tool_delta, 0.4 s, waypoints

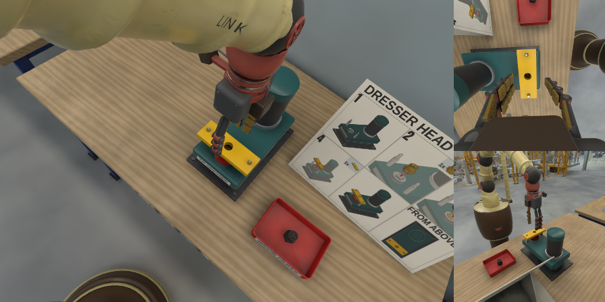R 68 452 257, 1 100 1, -64 1 -77, 74. Camera 1514, 12 89 43, 99 -13 0

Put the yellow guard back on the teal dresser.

R502540457499500500531
